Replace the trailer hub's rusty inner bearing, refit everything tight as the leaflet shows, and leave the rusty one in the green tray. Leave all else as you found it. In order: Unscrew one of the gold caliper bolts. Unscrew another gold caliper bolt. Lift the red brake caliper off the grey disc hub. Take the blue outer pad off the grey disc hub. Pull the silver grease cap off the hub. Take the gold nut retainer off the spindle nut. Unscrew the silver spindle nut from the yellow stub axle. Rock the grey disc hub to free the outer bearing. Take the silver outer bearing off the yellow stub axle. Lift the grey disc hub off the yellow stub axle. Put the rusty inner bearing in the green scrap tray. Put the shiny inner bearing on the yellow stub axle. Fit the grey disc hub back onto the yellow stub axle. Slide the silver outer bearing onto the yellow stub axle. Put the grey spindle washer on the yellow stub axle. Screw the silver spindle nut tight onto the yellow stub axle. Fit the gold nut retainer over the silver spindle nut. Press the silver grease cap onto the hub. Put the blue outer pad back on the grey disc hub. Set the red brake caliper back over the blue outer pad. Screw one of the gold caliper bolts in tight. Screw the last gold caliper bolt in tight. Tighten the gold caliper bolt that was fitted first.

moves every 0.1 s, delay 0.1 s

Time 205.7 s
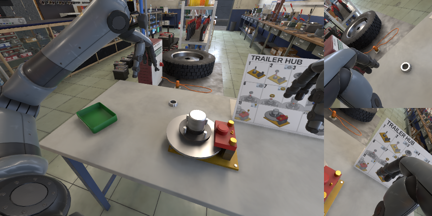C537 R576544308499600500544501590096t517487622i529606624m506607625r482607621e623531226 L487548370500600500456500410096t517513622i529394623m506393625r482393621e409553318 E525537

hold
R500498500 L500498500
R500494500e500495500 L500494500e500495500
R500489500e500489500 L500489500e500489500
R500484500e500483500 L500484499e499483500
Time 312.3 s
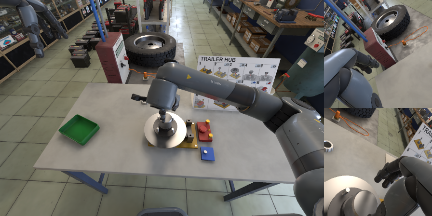C548 R506614344500600500539500592066t516505624i527588625m506588625r487540567e586574306 L425544349500600500503500400096t517513622i529394623m506393625r482393621e380549266 E498549

R503500499
R502502499
R499510499e502498500
R497519497e502496501
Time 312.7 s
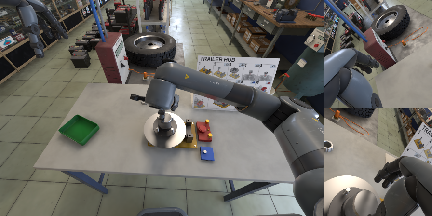C548 R506614344500600500539500592066t516505624i527588625m506588625r487540567e585574306 L424544349500600500503500400096t517513622i529394623m506393625r482393621e379549266 E498549

R497520497e502494502
R499518497e500491503
R500516498500500501500e500490503
R500514500e500490503
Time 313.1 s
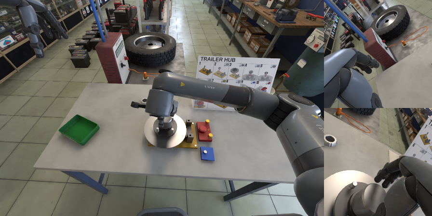C548 R505623343500600500539500592066t516505624i527588625m506588625r487540567e585571308 L424544349500600500503500400096t517513622i529394623m506393625r482393621e379549266 E498549

R500508500
hold
hold
Rt500501500i500498500m500497500
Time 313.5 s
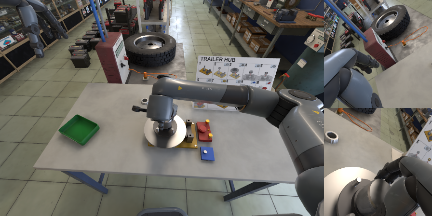C548 R505626343499600500539500592066t516505624i527588625m506588625r487540567e585569308 L424544349500600500503500400096t517513622i529394623m506393625r482393621e379549266 E498549

R501500500t500504500i500496500m500495500
Rm500495500
Ri500496500m500495500
Rt500503500i500496500m500495500
Rt500503500i500496500m500499500
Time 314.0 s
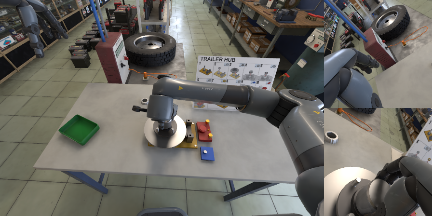C548 R505626343499600500539500592058t516508624i527583625m506582625r487540567e586569308 L424544349500600500503500400096t517513622i529394623m506393625r482393621e379549266 E498549

Rt500503500i500501500m500501500
Rt500504500i500501500
hold
Rt500499500
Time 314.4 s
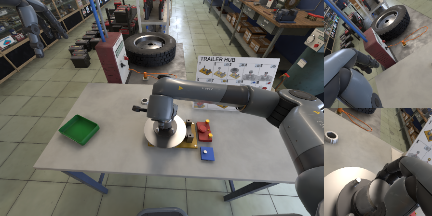C548 R505626343499600500539500592055t516512624i527584625m506583625r487540567e586569308 L424544349500600500503500400096t517513622i529394623m506393625r482393621e379549266 E498549

Rt502521497i499489499m500488498r500500499
Rt504543487i498477496m500477494r500500497
Rt507557474i497469492m500470489
Rr500500497
Rt508557472i497467491m500469488r500500497
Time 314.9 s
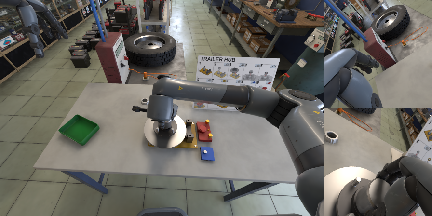C548 R505626343499600500539500592049t516516624i527581625m506581624r487541564e586569308 L424544349500600500503500400096t517513622i529394623m506393625r482393621e379549266 E498549

Rr500500497
Rm500468488r500500497
R500498500
R500493500t509556473r500501497
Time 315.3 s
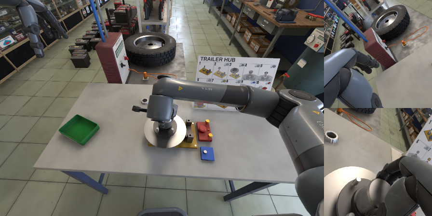C548 R505626343499600500539500592048t515516623i527581625m506580624r487541560e585569308 L424544349500600500503500400096t517513622i529394623m506393625r482393621e379549266 E498549

R500486501
R500480500e500485503
R500483498r500501498e500481504
R500484499e499484503
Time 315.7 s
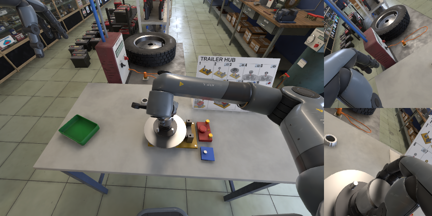C548 R505621343499600500539500592048t515516623i527581625m506580624r487542558e586564309 L424544349500600500503500400096t517513622i529394623m506393625r482393621e379549266 E498549

R500485501e500489502
R500485501
R501484500
R504480500
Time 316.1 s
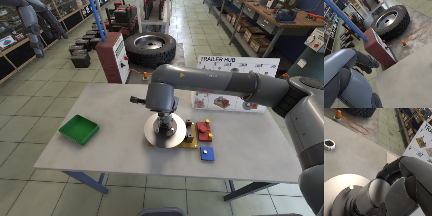C548 R505614343499600500539500592048t515516623i527581625m506580624r486542556e586560309 L424544349500600500503500400096t517513622i529394623m506393625r482393621e379549266 E498549

R510478501
R528482504
R546489507
R558495508500500499500
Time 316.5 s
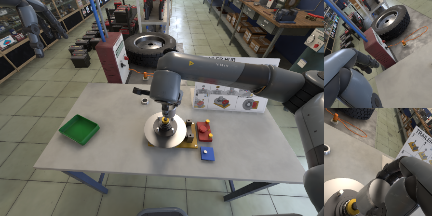C548 R514606344499600500539500592048t515516623i527581625m506580624r486542556e597554304 L425544349501600500503500400096t517513622i529394623m506393625r482393621e380549266 E498549

R562499508
R561507508t511556472e543495458
R557515509e535499459
R553525508
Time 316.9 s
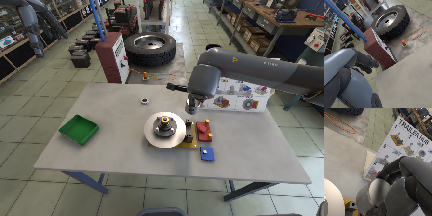C548 R540607348499600500539500592048t516516624i527581625m506580624r486542556e615551286 L424544349500600500503500400096t517513622i529394623m506393625r482393621e379549266 E498549

R551533508
R550536508
R549537507
R545539506500500500500
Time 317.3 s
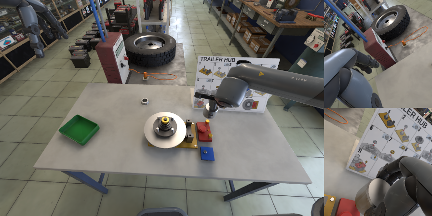C548 R563622352499600500539500592048t518516624i527581625m506580624r486542556e623550273 L424544349501600500503500400096t517513622i529394623m506393625r482393621e379549266 E498549

R539542505
R524544504
R509545501
R501534500
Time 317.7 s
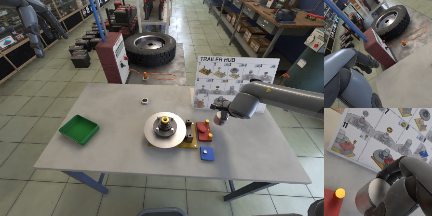C548 R577641354499600499539501592048t518516624i527581625m506580624r486542556e623556271 L424544349500600500503500400096t517513622i529394623m506393625r482393621e379549266 E498549

R499521500
R499509500
hold
Rt507556472
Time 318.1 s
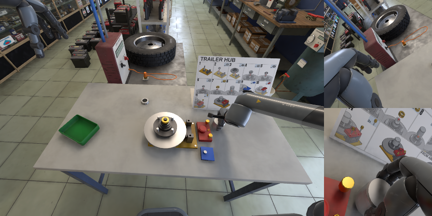C548 R577649354500600500539500592048t518516624i527581625m506580624r486542556e623559272 L424544349500600500503500400096t517513622i529394623m506393625r482393621e379549266 E498549

hold
Rt505546483i498474495m500476493
Rt502517497i499491499m500491498
Rt501500500i500501500m500500501
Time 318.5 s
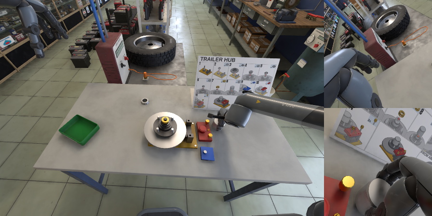C548 R577649354500600500539500592048t517516624i527581625m506580625r486542556e623559272 L424544349500600500503500400096t517513622i529394623m506393625r482393621e379549266 E498549

Rt501499500i500501500m500501500
Rt501500500i500502500m500501500
Rt500500499i500502500m500502499
Rt500497499i500505500m500505499r500499502
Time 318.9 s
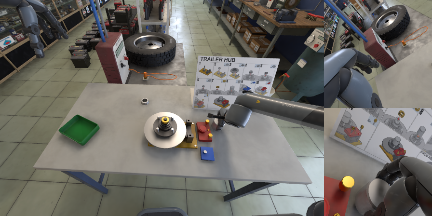C548 R577649354500600500539500592054t518512624i527584625m506582625r486542556e623559272 L424544349500600500503500400096t517513622i529394623m506393625r482393621e379549266 E498549

Rt499488499i501510500m500512499r500499505
Rt499489500i501509500m500510500r500499505
Rt499495500i500504500m500504500r500499506
Rt500501501i500499500m500498501r500499505
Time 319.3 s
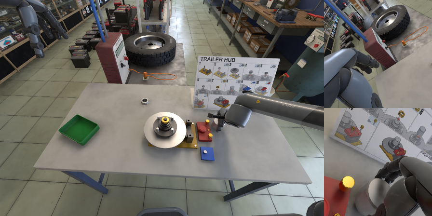C548 R577649354500600500539500592074t517502623i528594625m506593624r487541561e623559272 L424544349500600500503500400096t517513622i529394623m506393625r482393621e379549266 E498549

Ri500497500m500496500r500499504
Rt500502500i500496500m500496500
Ri500496500m500498500r500500501
Rt500501500
